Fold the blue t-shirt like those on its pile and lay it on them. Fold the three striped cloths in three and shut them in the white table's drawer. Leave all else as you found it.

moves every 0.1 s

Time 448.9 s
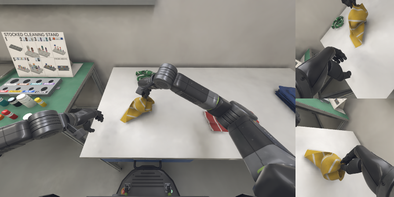C550 R495608346497600504439495579000t514537625i521550626m504552627r488548622l472551609e582589302 L435625311501600502463502407043t515482624i521424625m504424625r488423622l472421609e363564240 E500547

Rm501502500r500502500l500502500
Rr500502500
Rm500502500r500502500l500502500
Rm500502500r500502500l500502500
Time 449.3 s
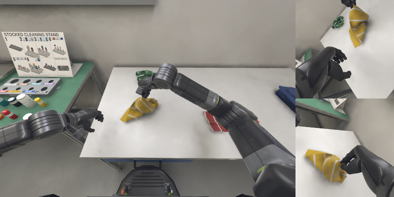C550 R495608346497600504439495579000t514537625i521550626m505554627r488551622l472553609e582589302 L435625311501600502463502407043t515482624i521424625m504424625r488423622l472421609e363564240 E500547

Rm500502500r500502500l500503500
Rm500502500r500502500l499503501
Rm500502500r500502500l499504501
Rm500502500r500502500
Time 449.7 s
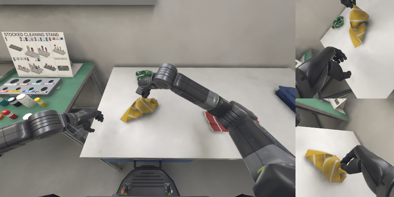C550 R495608346497600504439495579001t514538625i521551626m505557627r488553622l471557610e582589302 L435625311501600502463502407043t515482624i521424625m504424625r488423622l472421609e363564240 E500547

Rm500502500l500502500
Rm500502500r500502500l500503500
Rm500502500
Rm500502500r501502500l500503500
R501499500m500502500r501502500l500504500
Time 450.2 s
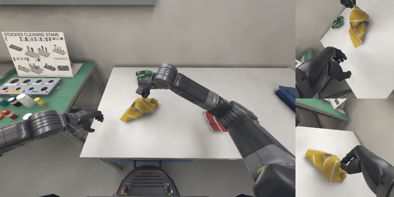C550 R495608346497600504439495579002t513538625i521550626m505559627r488556622l471560610e582589302 L435625311501600502463502407043t515482624i521424625m504424625r488423622l472421609e363564240 E500547

Rm500502500
R501499500m500502500r500502500l500504501
Rt503510497m500502500r500502500l500504500
Rm500502500
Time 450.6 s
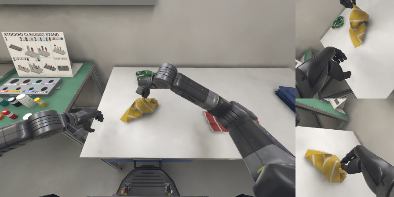C550 R495608346497600504439495579003t513538625i521550626m505562627r488558622l471566611e581589302 L435625311501600502463502407043t515482624i521424625m504424625r488423622l472421609e363564240 E500547

Rm500502500r500502500l500503500
Rm500502500l500504500
Rm500502500r500502500l500504500
Rm500502500r500502500l500503500
Rm500502500l500504500
Rm500502500r500502500
Rm500502500l501503500
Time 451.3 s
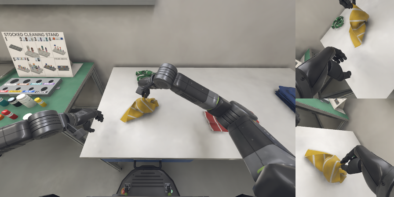C550 R495608346497600504439495579005t512538624i521550626m504566627r488562622l471574610e581589302 L435625311501600502463502407043t515482624i521424625m504424625r488423622l472421609e363564240 E500547

Rm500502500r500502500l501503500
hold
Rm500502499r500502500l501502499
Rl501502499
Rm500502499r500502500
Rm500502499l500503500
Rr500502500
Rm500503500
Rm500503500r500502500
Rm500503500l500501500
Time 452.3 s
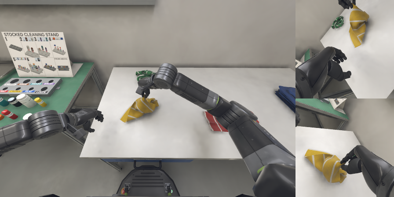C550 R495608346497600504439495579008t512539624i521550626m504573625r488568622l472580610e581589302 L435625311501600502463502407043t515482624i521424625m504424625r488423622l472421609e363564240 E500547

Rm500503500r500502500
Rm500503500r500502500
Rm500503500r500502500
Rr500502500
Rr500502500
Rr500502500
Rr500502500
Rr499502500
Rr499502500
